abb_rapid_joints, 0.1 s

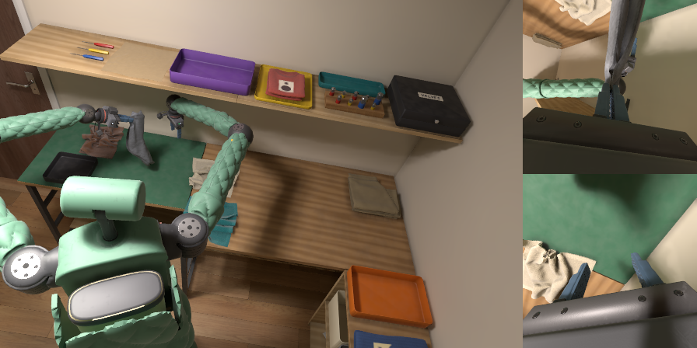R joints 98 41 -110 74 100 -77 -75, 951 -352 191, 0 0 -100, 96 27 0, 69. L joints 107 31 -109 99 140 -18 139, 842 -118 407, 21 -87 -44, 97 24 0, 4. Torso joints 698. Base. Camera -576 -111 1547, 60 -33 -73, -34 -93 15
T_ROB_R: MoveAbsJ [97.9,40.8,-110.4,73.9,99.8,-76.8,-75.0], vmax, fine, tool0;
T_ROB_R: g_MoveTo 69.4;
T_ROB_L: MoveAbsJ [107.0,31.0,-108.6,98.6,140.3,-18.4,138.6], vmax, fine, tool0;
T_ROB_L: g_MoveTo 3.6;
Set_torso [698.3];
Set_base [0.0,0.0,0.0];

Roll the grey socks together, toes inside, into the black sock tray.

T_ROB_L: MoveAbsJ [107.0,31.0,-108.6,98.6,140.3,-18.4,138.7], vmax, fine, tool0;
T_ROB_L: g_MoveTo 1.5;
Set_base [-0.3,0.1,0.0];
